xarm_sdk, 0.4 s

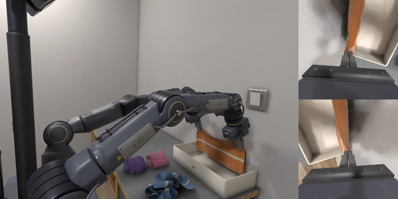R 763 -157 939, 45 0 -89, 89 -1 45, 3. L 766 95 940, 45 -1 -89, -89 1 -45, 3. Base. Camera 77 -605 1231, 45 88 -14, 89 -45 4
right.set_servo_cartesian([762.9, -157.4, 939.5, 153.1, 0.0, 89.5])
right.set_gripper_position(23)
left.set_servo_cartesian([765.5, 94.6, 940.0, -153.1, -0.1, -90.6])
left.set_gripper_position(24)
base.move(0.0, 0.0, 0.0)

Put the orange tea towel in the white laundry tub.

right.set_servo_cartesian([777.7, -157.1, 901.7, 150.2, -0.1, 89.5])
right.set_gripper_position(1)
left.set_servo_cartesian([780.8, 94.5, 902.0, -150.1, 0.0, -90.7])
left.set_gripper_position(0)
